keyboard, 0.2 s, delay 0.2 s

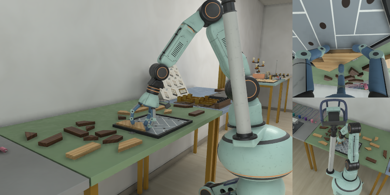R -13 303 1039, -28 96 -5, -37 -16 -92, 68, tips 0 -42 146, 36 20 146, -37 21 146. Base. Camera 1130, 0 17 99, 100 -2 0

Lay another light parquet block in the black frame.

> a3 r2 s1 z4
